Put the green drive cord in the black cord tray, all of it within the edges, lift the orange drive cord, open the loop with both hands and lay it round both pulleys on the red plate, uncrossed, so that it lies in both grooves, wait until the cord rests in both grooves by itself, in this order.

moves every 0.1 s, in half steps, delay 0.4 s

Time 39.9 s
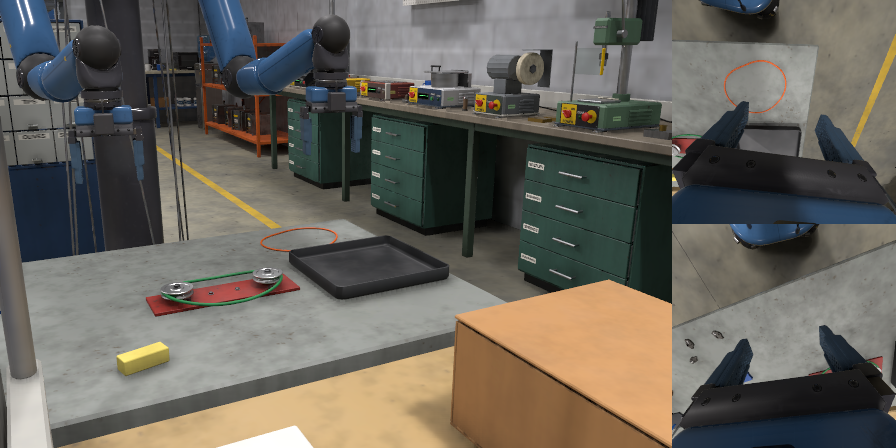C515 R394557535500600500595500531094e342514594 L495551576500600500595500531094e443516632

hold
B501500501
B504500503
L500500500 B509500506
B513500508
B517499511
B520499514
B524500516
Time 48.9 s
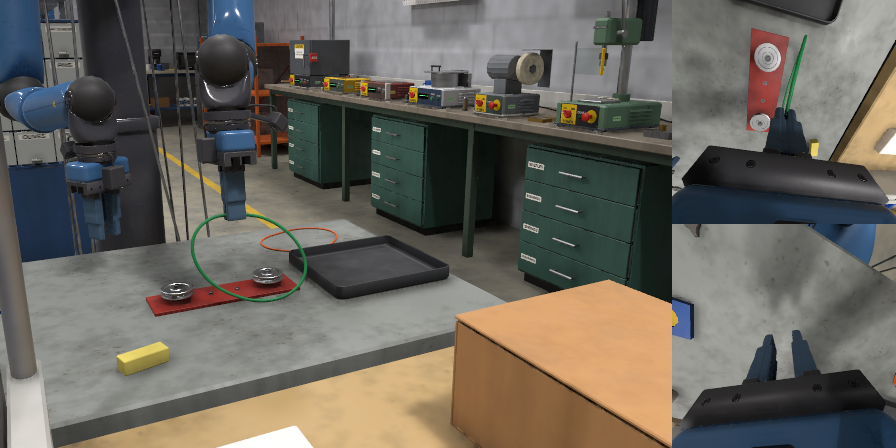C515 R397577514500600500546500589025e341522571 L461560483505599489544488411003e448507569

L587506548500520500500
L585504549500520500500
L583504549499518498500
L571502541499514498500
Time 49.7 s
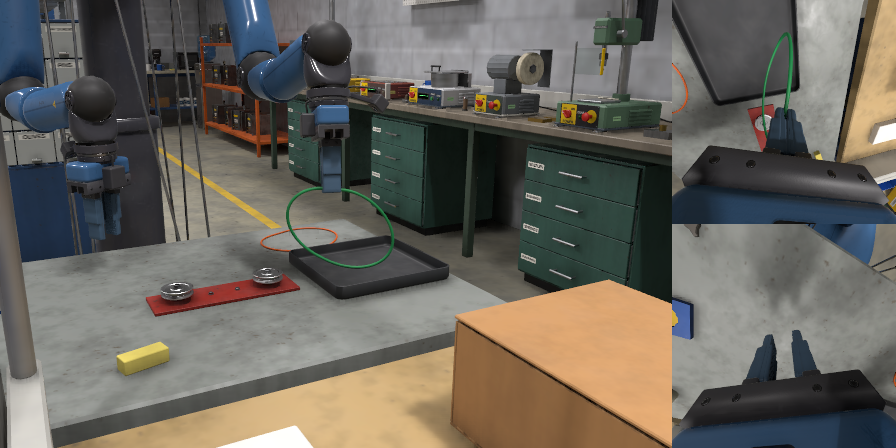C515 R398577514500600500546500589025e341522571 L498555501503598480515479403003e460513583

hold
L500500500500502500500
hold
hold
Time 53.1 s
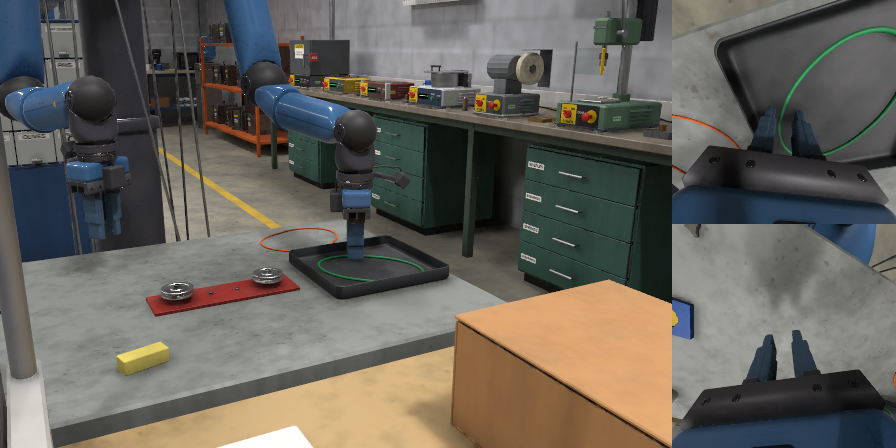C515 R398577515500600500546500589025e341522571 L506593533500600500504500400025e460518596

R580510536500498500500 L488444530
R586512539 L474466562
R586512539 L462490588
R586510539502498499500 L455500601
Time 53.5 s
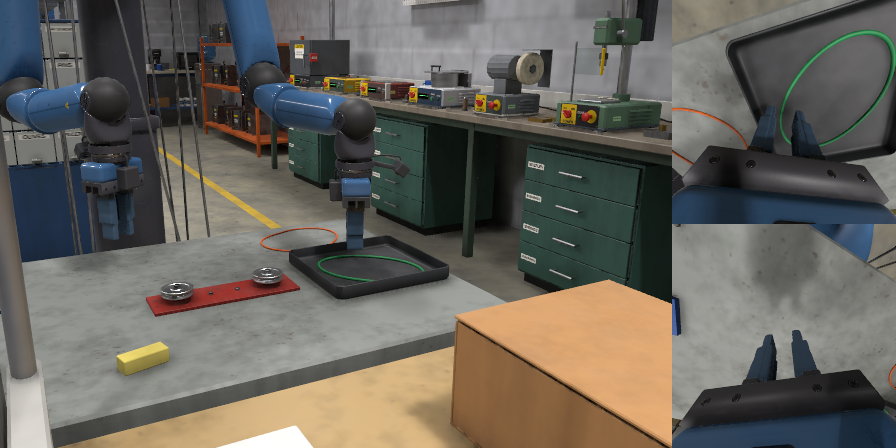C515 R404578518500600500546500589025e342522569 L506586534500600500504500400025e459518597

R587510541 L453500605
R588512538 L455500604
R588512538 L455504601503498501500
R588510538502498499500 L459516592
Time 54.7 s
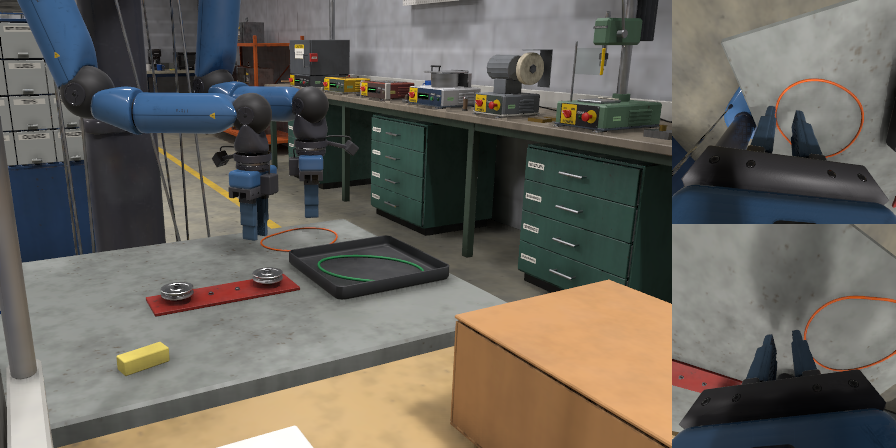C515 R461586543499600500544500590025e381519555 L484586583500600500505500400025e425521635

hold
hold
hold
R502514503501504502500 L502512503500506500500
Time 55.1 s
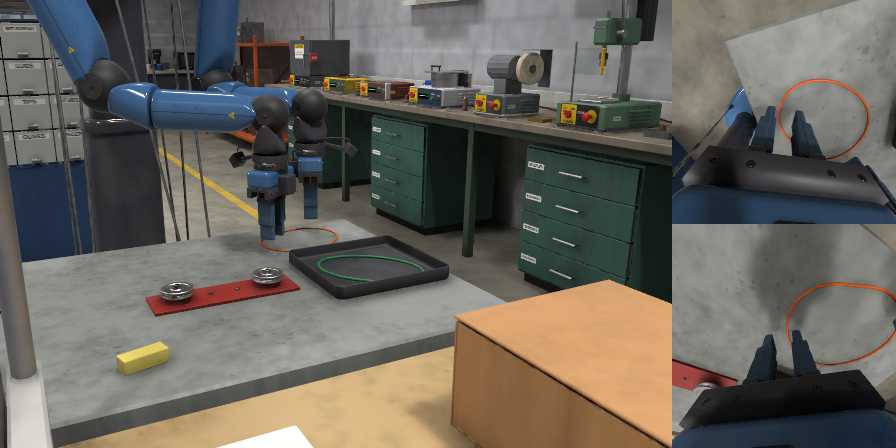C515 R467587546500600500543500590025e388516556 L484587583500600500505500400025e424521636

R504526507500508500500 L501526506500512500500
R504528507 L500530504500510500500
R502526503500502500500 L499528503
R501520502 L499520503500502500500
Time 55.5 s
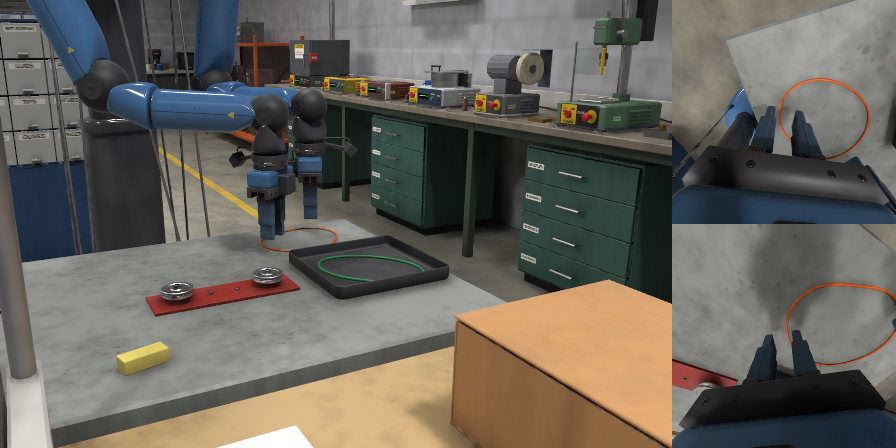C515 R467587546500600500544500590025e388516556 L484587583500600500504500400025e424521636

R500514500 L499514503
R500508500 L500508500
hold
hold
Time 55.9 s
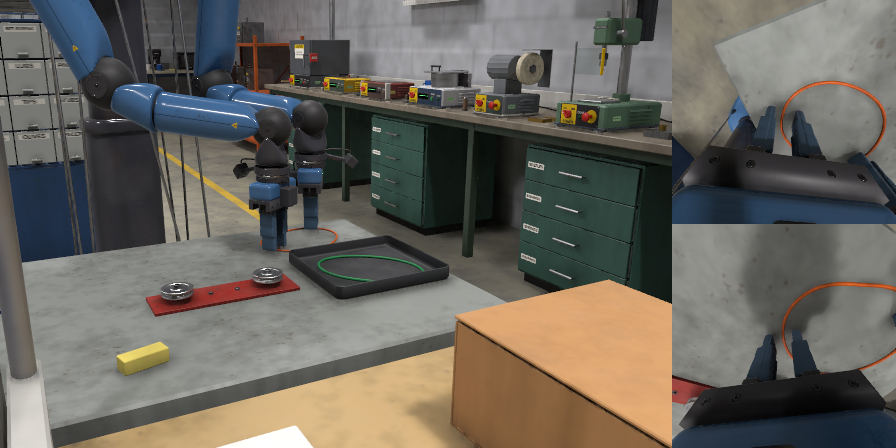C515 R467594547500600500547500588025e390515556 L484594584500600500498500400025e424521635

R500504500500500500476 L500504500500500500475
hold
hold
hold
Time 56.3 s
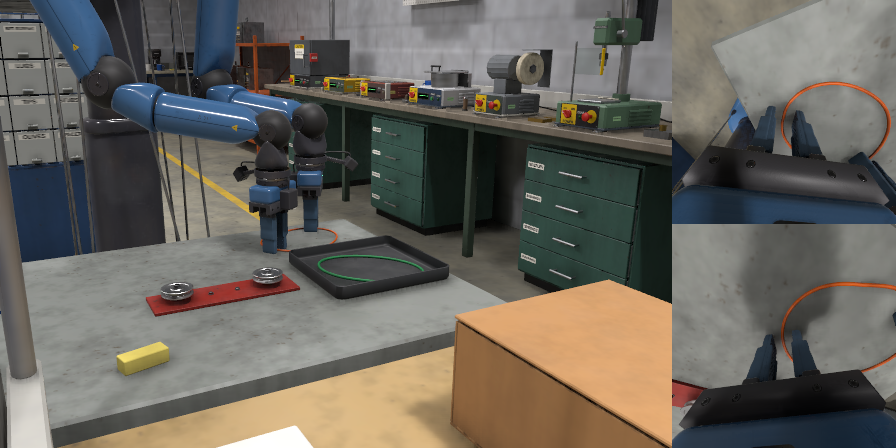C515 R467595547500600500547500588024e391514556 L484595585500600500498500400025e424521635

hold
L500504500
R499502498 L500500500
R499484498 L500484500
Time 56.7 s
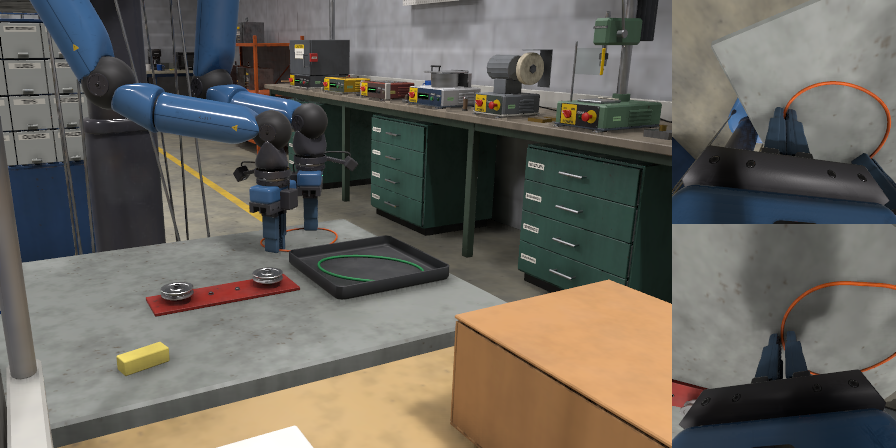C515 R468595548500600500547500588002e391515556 L484595585500600500498500400002e424521635

R498464497 L499464498
R496446486 L496446486
R492440470 L492440470
R487448443 L486448441
R481460418 L479460417
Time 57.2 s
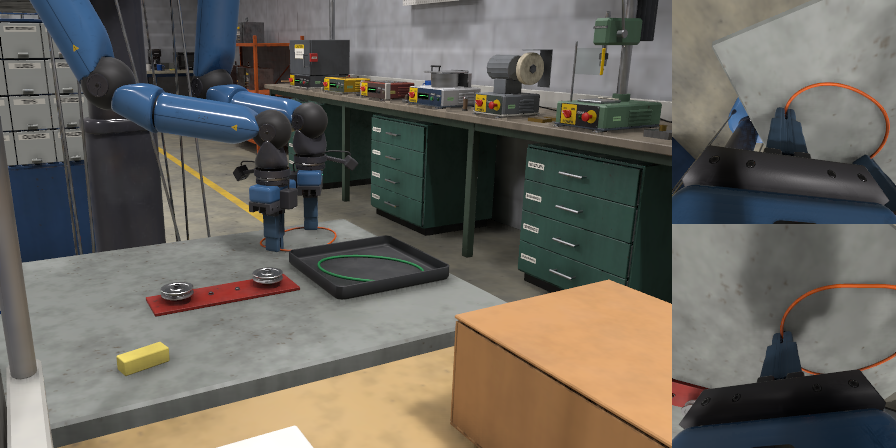C515 R467593547500600500547500588002e390515556 L484593585500600500498500400002e424521636

R479466406 L477464407501498502500
R477468402500498500500 L477468402
R477476402 L476476400
R477486402 L474488401
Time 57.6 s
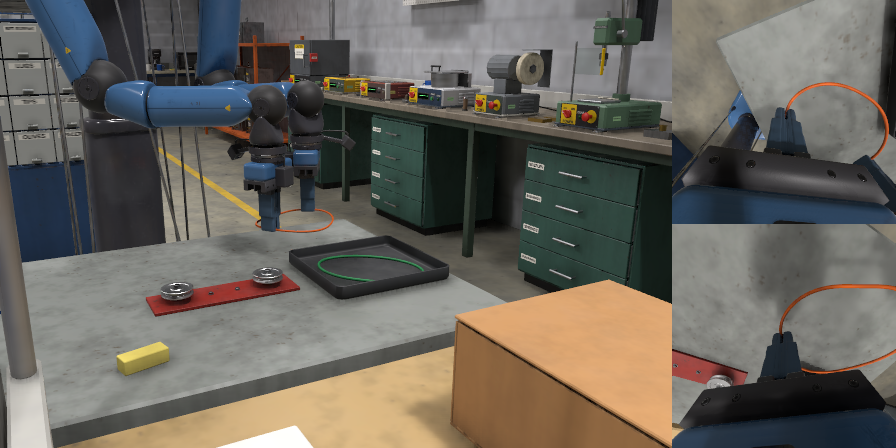C515 R465580538500600500547500588002e387516552 L481581575501600500498500400002e430522634

R474500401 L472502402498498501500
R473510400498498501500 L473512400
R476514400 L475516399
R476516400 L475518399
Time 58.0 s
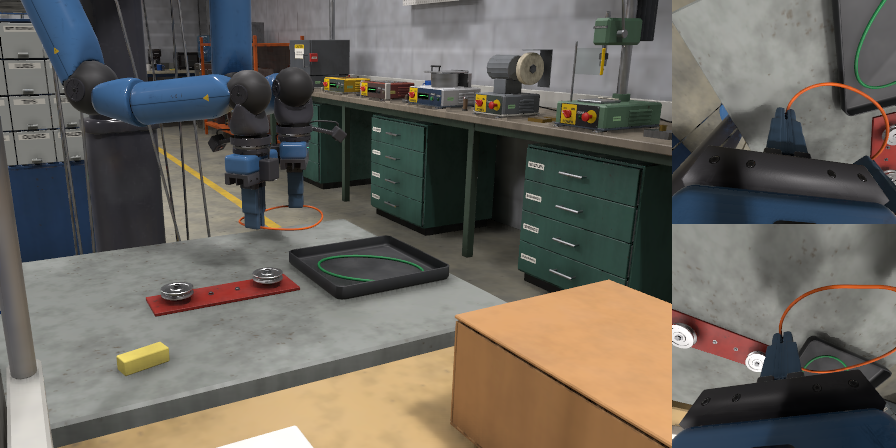C515 R460575516501600501546499589002e386516545 L476575554500600501499501400002e440524622

R476518398 L475518399498498501500
R476516400 L474518401
R480512419 L480514419
R484508442498498501500 L485510439
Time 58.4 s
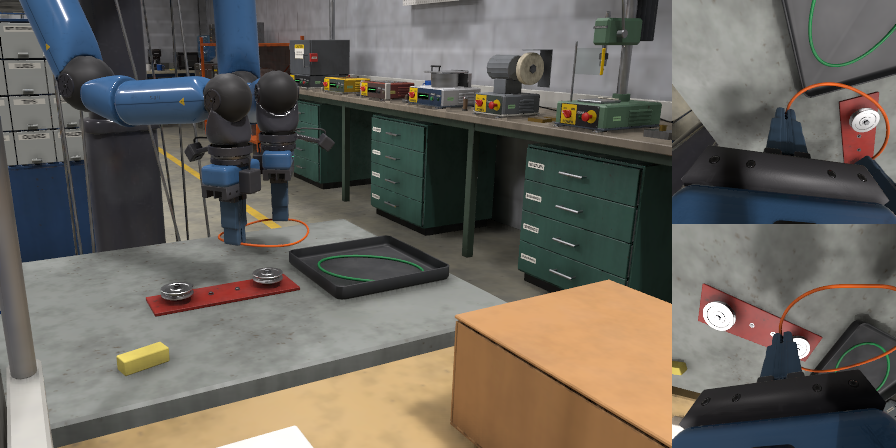C515 R456576497500600500545500589002e387514538 L471577535500600501499501400002e445523610

R490504468 L491506466
R496500486 L496502486
hold
hold
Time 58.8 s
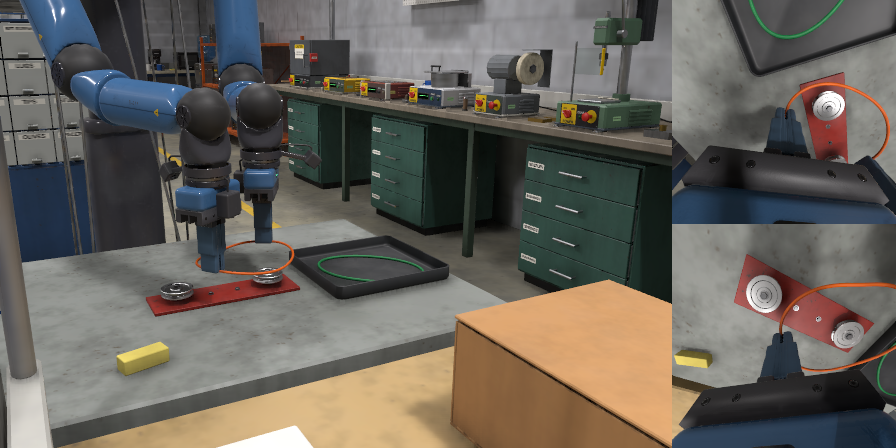C515 R451580476500600500545500589002e390508527 L466581514500600501500501400002e448518592

hold
hold
R500508500 L500510500
R500516500 L500522500
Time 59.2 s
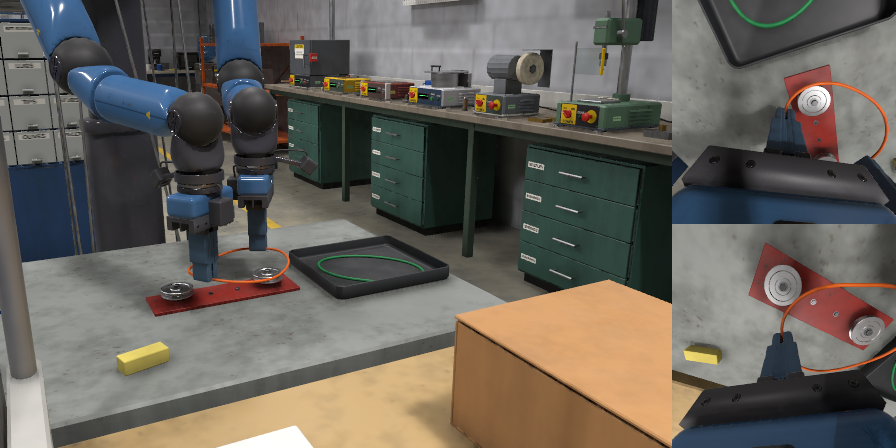C515 R450581471500600500544500590002e391506524 L465581509500600500500500400002e448517587

R500522500 L502532499
R500524500 L500532500
R496516498 L495522499
R490506494 L489510493
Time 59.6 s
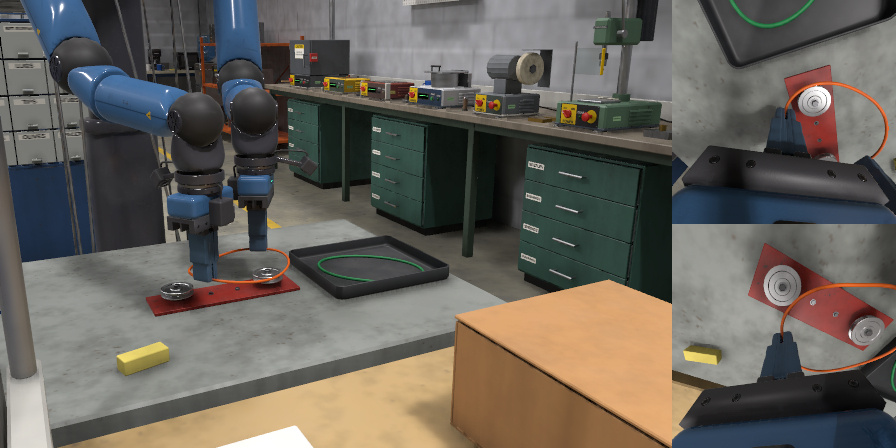C515 R450581472500600500544500590002e392506524 L465582509500600500500500400002e448517587

R486500492500498500500 L485502490500498500500
R485498495500494500500 L484498489500496500500
R489498502500484500500 L481498488500488500500
R494500506500472500500 L480498486500480500500
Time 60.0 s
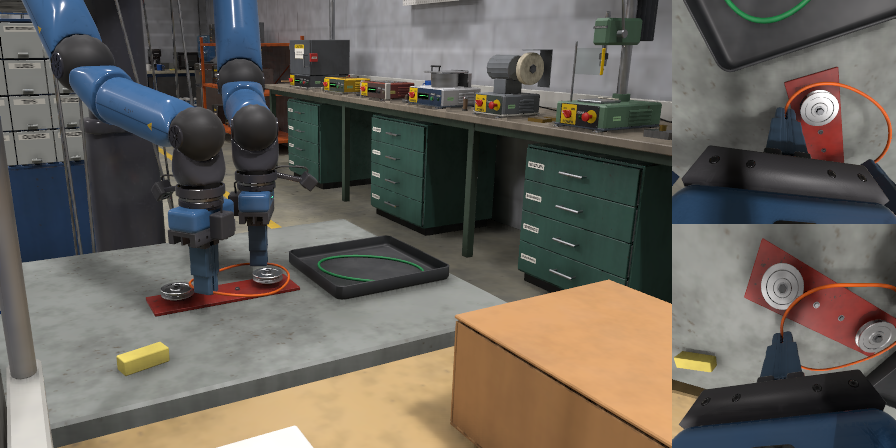C515 R449586471500600500544500590002e393505523 L464589509500600500500500400002e448516586

R497498507500466500500 L481496483500478500500
R497498507500466500500 L481496483500478500500
R495498508500466500500 L481496483500478500500
R495498508500466500500 L478496483500478500500
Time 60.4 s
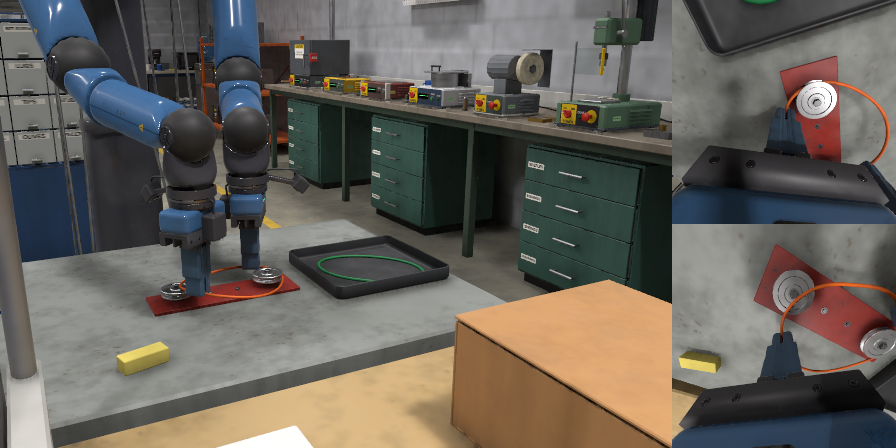C515 R447586470500600500539500592002e391506524 L461589506500600500505500400002e447515584

R495498508500466500500 L478496483500478500500
R494500506500468500500 L481498483500478500500
R496504505500476500500 L486498488500482500500
R498508504500484500500 L489498490498490501500
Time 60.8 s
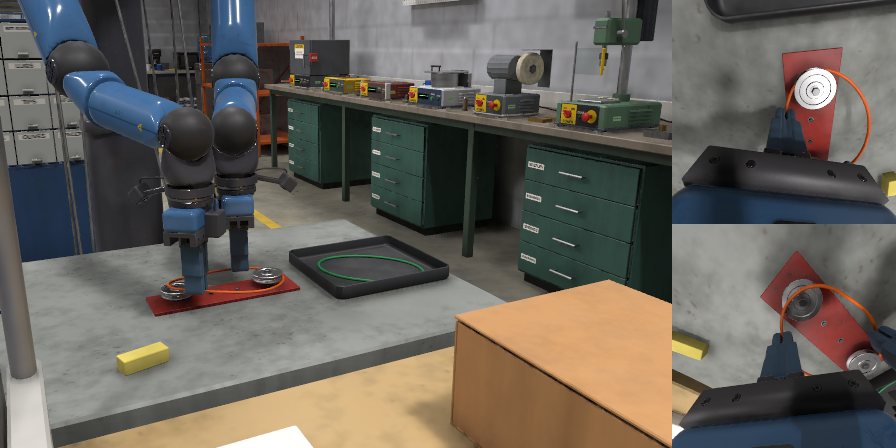C515 R446586472500600500514500599002e389508525 L457588503500600500522500402002e446514580

R499512503500492500500 L495500496500496500500
R500510500 L498502501500498500500
R500504500
L500500500
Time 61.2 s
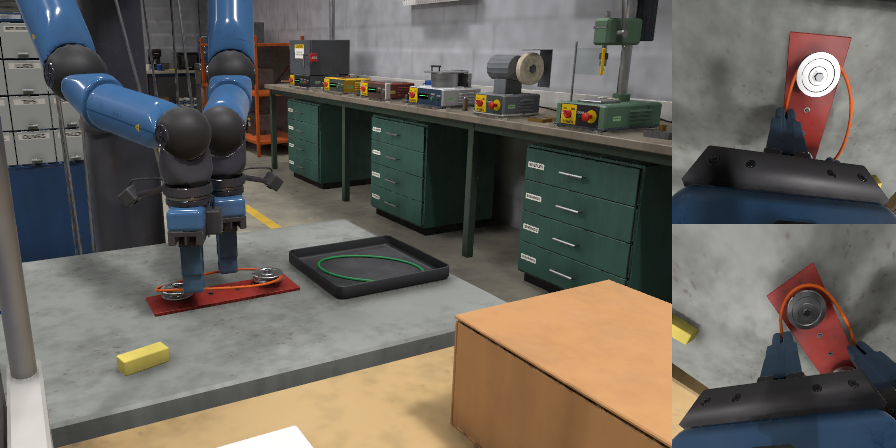C515 R445586473500600500491500600002e388509526 L453588499500600500537500407002e445512577

hold
R500500500
hold
hold
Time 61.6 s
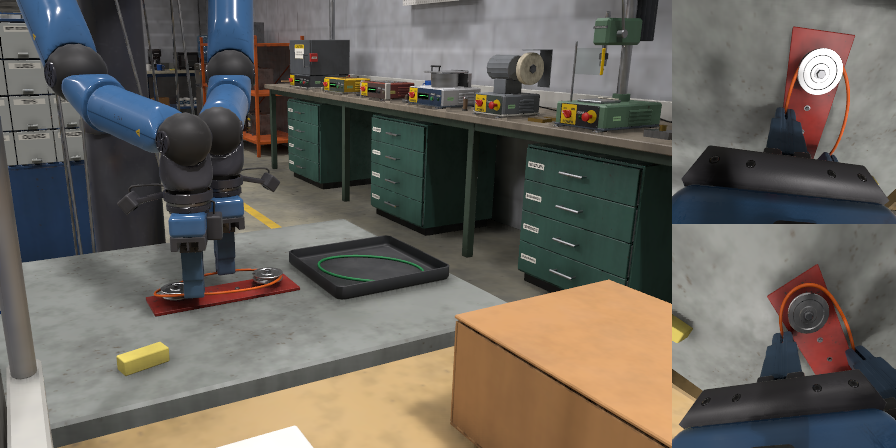C515 R445588473500600500487500599002e388509526 L452588499500600500539500408002e445512576

R501500502500498500500 L500500504
R503500501 L499500510
R505500501500498500500 L500500516
R505500501500498500500 L501502518
R505504501500498500500 L502506515
R505506501500498500500 L500510516
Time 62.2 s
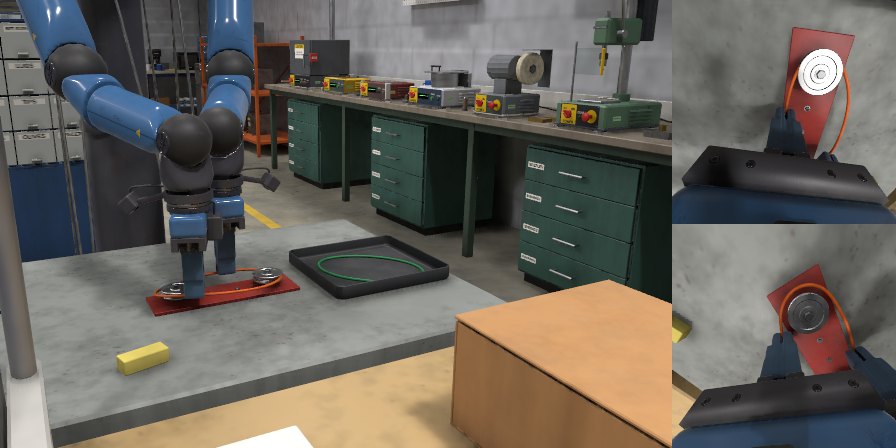C515 R445588473500600500486500599002e388509526 L452588499500600500539500408002e445512577

R505508501500498500500 L501508513
R503508501500498500500 L501508509
L500506504
L499502503
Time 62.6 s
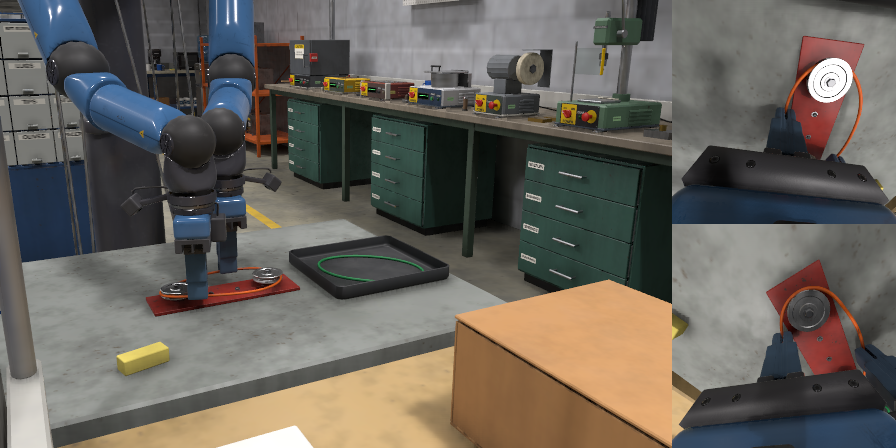C515 R446589473500600500485500599002e389508526 L452589503500600500539500408002e445514580

hold
hold
R500500500500500500515 L500500500500500500515
hold
